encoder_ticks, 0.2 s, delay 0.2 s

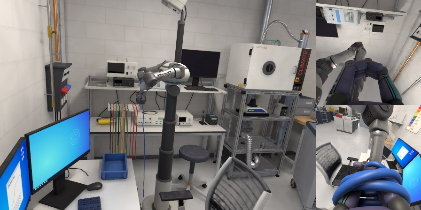R joints 69 38 89 125 84 12 -123, 243 77 1462, -1 97 -23, 95 8 29, 0, tips 0 22 80, 8 -18 87, -8 -17 88. L joints 81 22 39 94 65 -59 94, 278 -37 1383, 0 -99 13, 100 0 0, 0, tips 0 -16 72, 8 12 70, -8 12 70. Torso joints 813. Camera 500 1701 1756, -21 -94 -26, -98 20 8
2829,2476,3057,3465,2999,2180,644,0,0,22,80,8,-18,87,-8,-17,88,2973,2303,2497,3119,2789,1372,3117,0,0,-16,72,8,12,70,-8,12,70,813

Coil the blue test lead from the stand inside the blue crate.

2832,2475,3059,3465,2997,2182,646,0,0,26,76,8,-27,77,-8,-28,75,2966,2302,2499,3116,2789,1368,3113,0,0,-19,70,8,14,64,-8,14,64,813
